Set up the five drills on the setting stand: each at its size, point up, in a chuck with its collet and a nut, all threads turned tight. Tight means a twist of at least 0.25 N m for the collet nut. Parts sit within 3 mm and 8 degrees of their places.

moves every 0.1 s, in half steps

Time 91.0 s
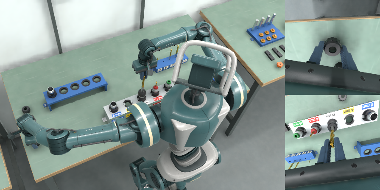C555 R514809494500600500410500456011e581762528 L380871432500600500481500598040e430779390

R500546500
R502552500
R502538500
R500518498500498500518
R500504498
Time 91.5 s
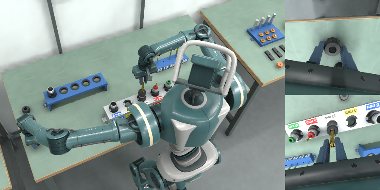C555 R514818494500600500411500455019e581767529 L380871432500600500481500598040e430779390

R500502500500500500500
hold
R500502500498500500527
R500508498487500493500
R500516498476500487500
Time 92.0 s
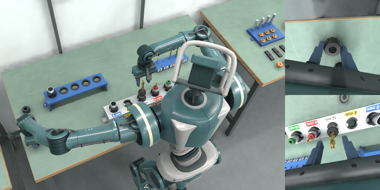C555 R514820494503600493410500456051e581768529 L380871432500600500481500598040e430779390

R502530498469500485500
R502538498469500485500
R502542498469500485500
R501542496470500485500
R501542496474500486500
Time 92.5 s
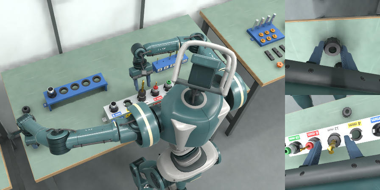C555 R514830493517592465410500456056e579780529 L380871432500600500481500598040e430779390

R500542498478500487500
R502550500487500493500
R502556500
R500546500500500500500
R500530500
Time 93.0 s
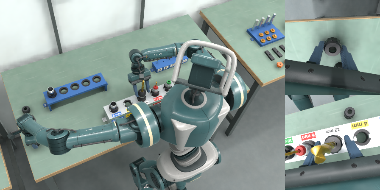C555 R515842493521588458410500456056e578789527 L380871432500600500481500598040e430779390

R500514500
R500506500
hold
R500500500500500500492
hold
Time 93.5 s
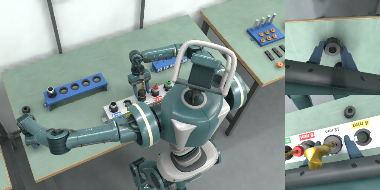C555 R515843493521588458410500456051e578790527 L380871432500600500481500598040e430779390

hold
hold
R500500500500500500484
hold
hold
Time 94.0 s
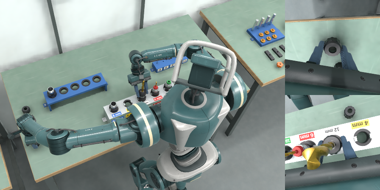C555 R514843493521588458410500456040e578790527 L380871432500600500481500598040e430779390

hold
R500500500500502500500
R500500500500514500500
R500500500500526500500
R500500500500532500500
R500500500500532500500
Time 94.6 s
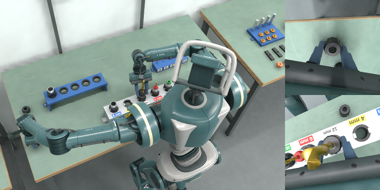C555 R514843493513588455404500472040e581791528 L380871432500600500481500598040e430779390

R500500500500532500500
R498500500500534500500
R498500500500534500500e526494510
R500500500500534500500
R500500500500534500500
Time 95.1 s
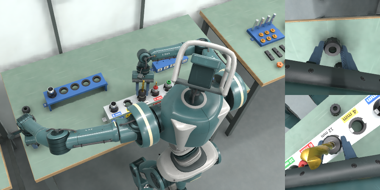C555 R514843493500588453400500500040e588791530 L380871432500600500481500598040e430779390

R500500500500534500500
R500498500500524500500
hold
hold
R500498500498506500510
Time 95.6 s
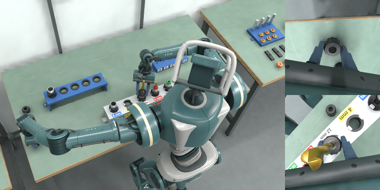C555 R514843493494588453401500511041e591791531 L380871432500600500481500598040e430779390

R500498500498506500508
hold
hold
R500498500500502500506
R500478500 L500490500
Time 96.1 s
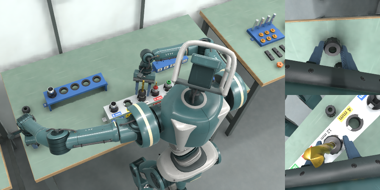C555 R514843493493588453401500514054e592791531 L380871432500600500481500598040e430779390

R500456500502500498500 L504478501
R500444500506500499500 L528460512
R500444502513500499500 L556448527500502500500
R499442504523500497500 L576446537500504500500
R499438504534500495500 L587450542500504498500
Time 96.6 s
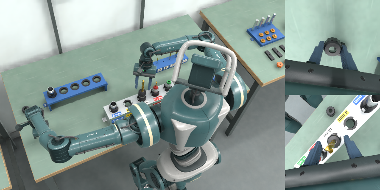C555 R514828493495594465401500514054e590781532 L392859438499600500483500599040e432777382

R499434504538500494500 L592456545500504498500
R501432504538500494500 L594458545500504500500
R501430506538500494500 L594458545500504500500
R505434507536498496485 L595456544500504498500
R526456514523498497500 L595458544500504498500
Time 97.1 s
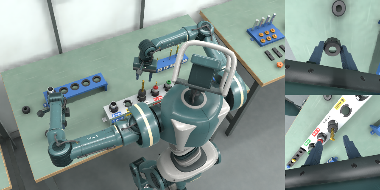C555 R515810494500600499401500513046e583761529 L417848450499600500486500599040e434777378

R554484524 L594458545500504498500
R579506534 L596458548500504498500
R588520538498498500500e597512524 L596458548498504500500
R590534536e602518519 L595458544498504500500
R590542536500498500500 L593456543500504498500e488478555
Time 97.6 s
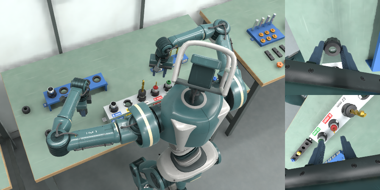C555 R536814504500600500401500512039e603762533 L443836462499600500490500599040e431775387

R590546536500498500500 L593458543500504498500e488472565
R590544536 L594458545500504500500
R590544538 L594458545500504500500
R588544538500498500500 L592458545500504498500
R588546536 L593458543500504498500
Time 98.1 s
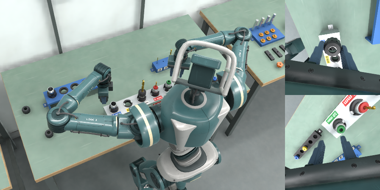C555 R560827514499600500401499511039e632770531 L468825474499600500494500600040e429767408

R590546536500498498500 L595458544e515460598
R590544536500498498500 L594458545500504500500e523456599
R588544538500498500500 L592458545500504500500e531458599
R588544538 L592458545500504498500e538462595
R588544536500498500500 L592458545500504498500e548462590
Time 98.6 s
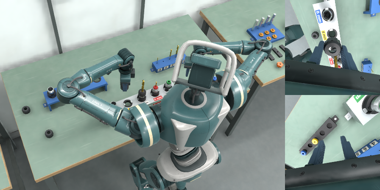C555 R584839524499600500400499509039e657776518 L493814486500600500497500600040e436756434

R590544536 L594460545
R590544538 L596466546500504500500
R590544538 L598480546
R590542538500498498500 L598498546502504498500
R590542538 L595522544502504498500
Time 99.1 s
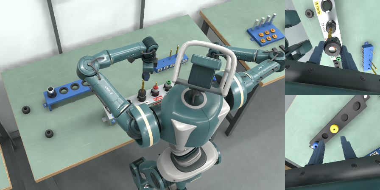C555 R608851534499600499400499508039e672778501 L519809498499600500500500600040e453750458

R588542536500498500500 L589544542500504500500
R575538531 L585558541500504500500
R556532523502498500500 L581564541500504498500
R530518513 L578570538502504498500
L574572535502504498500
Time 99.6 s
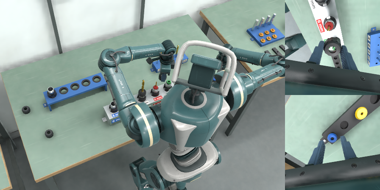C555 R623858541498600500400498506039e677778494 L542825509499600500504500600040e474757475

L561564530502504500500
R498500500 L544550524502504500500
L524530513
hold
R500500500
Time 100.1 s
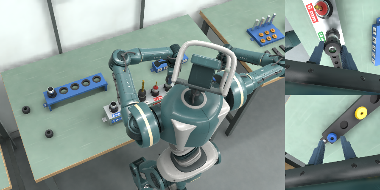C555 R623858541498600500400498507039e677778494 L550834513499600500506500600040e485763481

hold
R500502500
R500512500 L500504500
R502524500 L500512500498500498500
R502526500 L502524500
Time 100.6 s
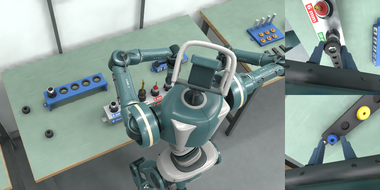C555 R623862541499600500400499507039e677778495 L550836513500600500506500600040e484764481

R500522500500500498477 L500532502500500500500
R498516500 L500526500
R500508498500500500500 L500516500
R500502500
hold
hold
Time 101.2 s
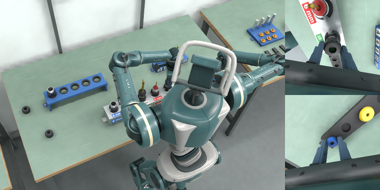C555 R623865541499600500400499507025e676779496 L550840513500600500506500600040e485767481

hold
hold
L500504500500546500500
L500504500500594500500
L500504500500612498500
L500504500500614498500
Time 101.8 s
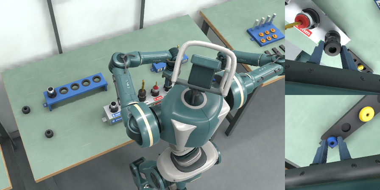C555 R623865541499600500400499507025e676779496 L550840513500600500564500577040e485768481

L500504502500614500500
L500504502500614498500
L500504502500614498500
L500504502500614498500
L502504502500614498500
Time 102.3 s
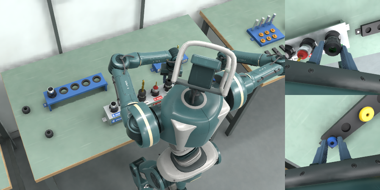C555 R623865541499600500400499507025e676779496 L550840513499600500599501484040e484771481

L502504502500614498500
L502504502500614498500
L502504502500614498500
L502504502498614498500
L502504500498614500500
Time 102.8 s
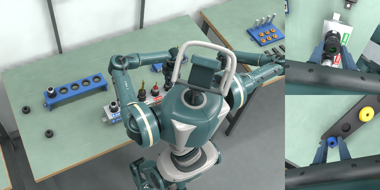C555 R623865541499600500400499507025e676779496 L550841513499600500536500407040e484772481

L502504500500614498500
L502504500500614498500
L502502500498614500500
L502502498498614500500
L502504498500614500500
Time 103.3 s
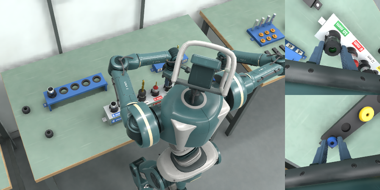C555 R623865541499600500400499507025e676779496 L550841513500600501437500422040e483774481

L502504498500614500500
L502504498498614500500
L500502498500614500500
L500502498500612500500
L500504498500612500500
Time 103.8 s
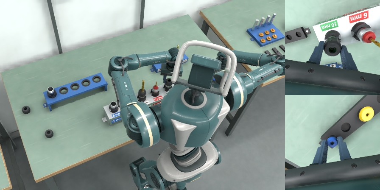C555 R623865541499600500400499507025e676779496 L550841513500600500401500515040e483775481

L500504498500612500500
L498502498500606500500
L498502498500568500500
hold
hold
